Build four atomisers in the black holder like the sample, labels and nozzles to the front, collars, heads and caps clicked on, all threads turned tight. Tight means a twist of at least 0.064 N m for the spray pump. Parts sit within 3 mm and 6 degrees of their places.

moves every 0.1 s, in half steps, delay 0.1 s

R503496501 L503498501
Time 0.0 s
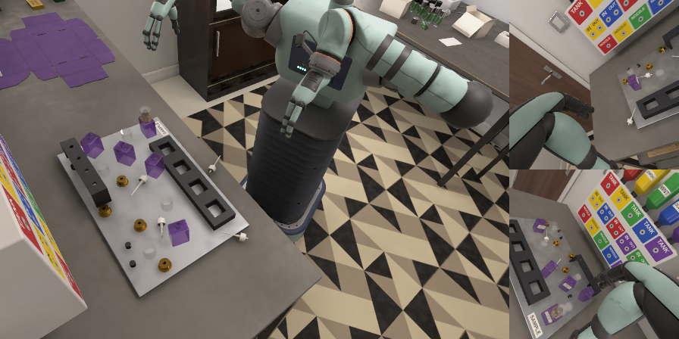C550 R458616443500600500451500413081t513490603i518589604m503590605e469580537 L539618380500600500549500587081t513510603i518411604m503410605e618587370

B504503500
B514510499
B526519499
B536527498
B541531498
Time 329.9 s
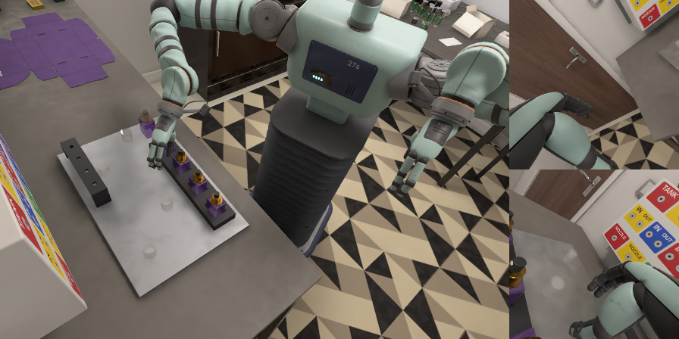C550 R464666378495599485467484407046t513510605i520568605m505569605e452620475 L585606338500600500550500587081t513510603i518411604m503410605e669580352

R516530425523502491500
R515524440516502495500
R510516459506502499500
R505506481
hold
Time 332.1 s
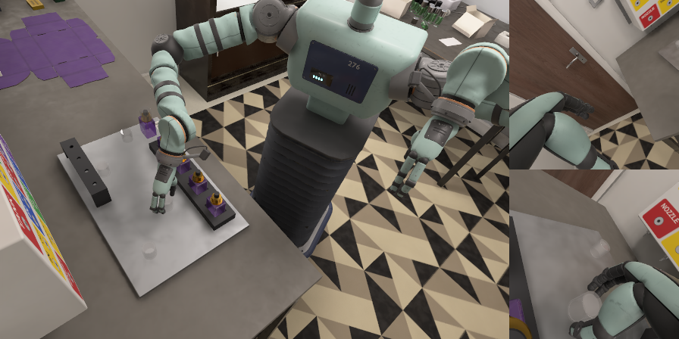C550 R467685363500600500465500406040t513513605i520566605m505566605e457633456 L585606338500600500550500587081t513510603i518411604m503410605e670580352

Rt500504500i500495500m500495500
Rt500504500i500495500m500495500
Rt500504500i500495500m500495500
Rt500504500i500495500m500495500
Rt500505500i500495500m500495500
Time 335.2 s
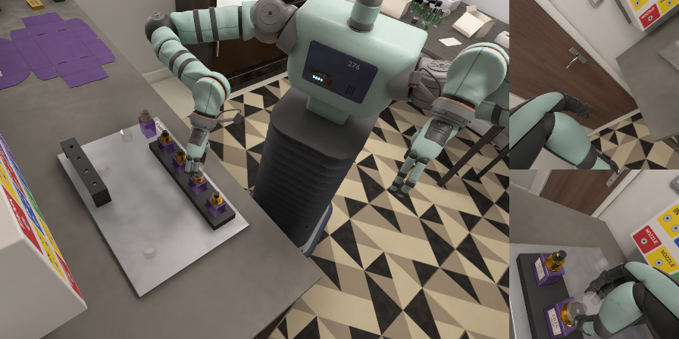C550 R486666377501600500465500406025t513519604i520557605m505556605e453621462 L585606338500600500550500587081t513510603i518411604m503410605e669580352

R501508502
R501508502
R501506502
R501502502
hold
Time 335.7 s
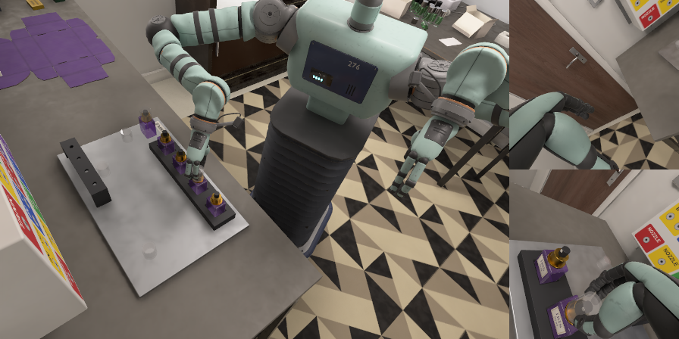C550 R487669377500600499465500406025t513519604i520557605m505556605e453623462 L585606338500600500550500587081t513510603i518411604m503410605e669580352

hold
Rt500517496i499491498m500492497
R501500502t502527491i498486496m500487495
R501506502t503537483i498481493m500482491
R501508502t504537483i498481493
R501512502t504537483i497481493
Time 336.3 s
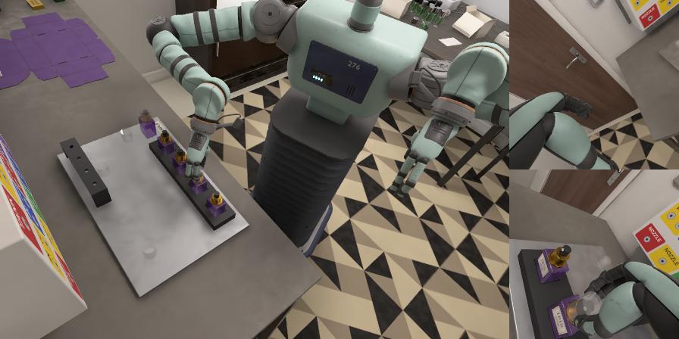C550 R486669377500600499465499406023t513520604i521556605m505556605e453624462 L585606338500600500550500587081t513510603i518411604m503410605e669580352

R501516502
R501520502
R501524502
R501528502
R497500499500500500500
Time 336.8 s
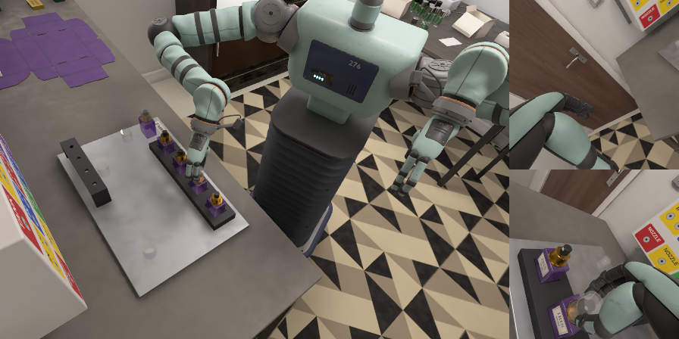C550 R487670377500600498465498406023t512520604i520556605m505556604e454624462 L585606338500600500550500587081t513510603i518411604m503410605e669580352

R498498501502500499500
hold
hold
hold
R502502503
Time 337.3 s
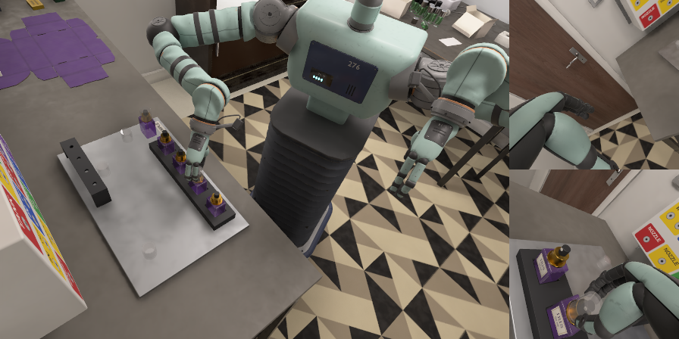C550 R486669377500600499465499407024t512520604i519556605m506556604e453624462 L585606338500600500550500587081t513510603i518411604m503410605e669580352

hold
hold
R502480503502500499500t505535484i498483494m499483493
R504458502t504531487i498485495m499485494
R507452496t504528490i498486496m499486495
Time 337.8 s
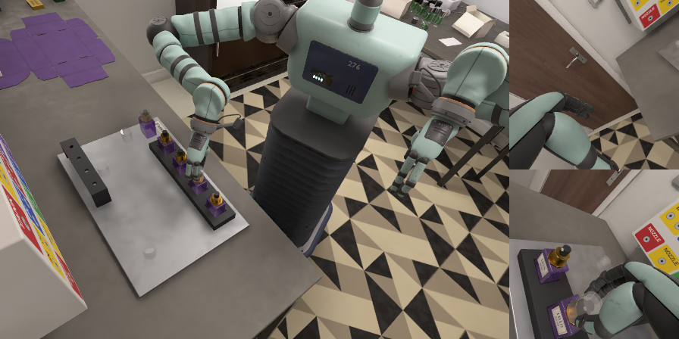C550 R487667377500600499465499407024t512520604i520556605m505556605e453621462 L585606338500600500550500587081t513510603i518411604m503410605e669580352

R515460486t503525491i498487496m499487495
R536472459t503524492m500488495
R555482436t502522493i499488497m500489496
R557498433
R547512446t502521494
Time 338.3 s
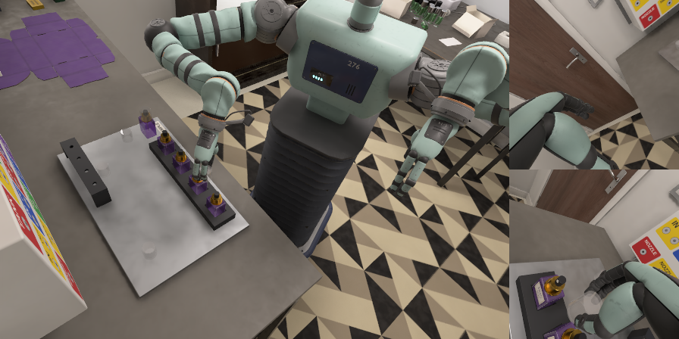C550 R495659366500600500465500407024t513520604i520557605m505556605e457622444 L585606338500600500550500587081t513510603i518411604m503410605e669580352

R526522470i498489497m500490496
R509524492
R502516503t502521494
hold
Ri498490497m500491497
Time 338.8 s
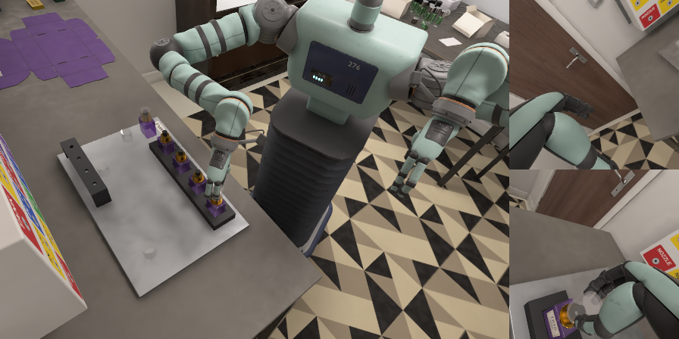C550 R500665360500600499464500407024t512519604i521556605m505556605e460626440 L585606338500600500550500587081t513510603i518411604m503410605e670580352

hold
hold
R497498502496500498500
R495498503494500494500
R498502504
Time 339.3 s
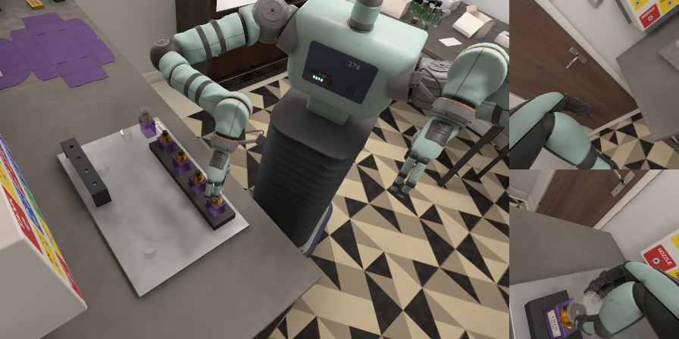C550 R500665360502600498465499406024t512519604i520556605m505556605e459627442 L585606338500600500550500587081t513510603i518411604m503410605e670580352

R499506503
R501508502t501520495
R501508502
R501510502
R499508503
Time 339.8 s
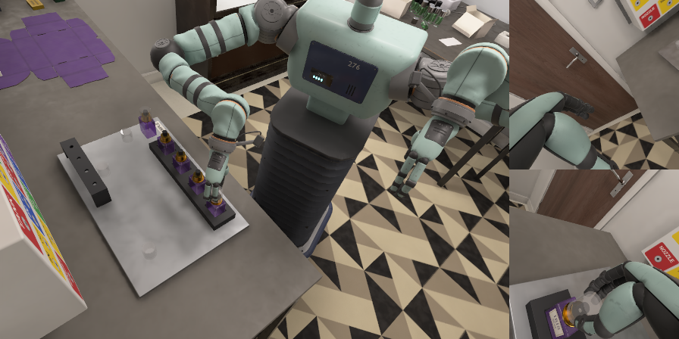C550 R500668360503600497465498407024t512519605i520556605m505556605e460628442 L585606338500600500550500587081t513510603i518411604m503410605e670580352

R499504503
hold
hold
R501498502t502522493i498489497m500490496
R501502502t503532487i497484494m500485493
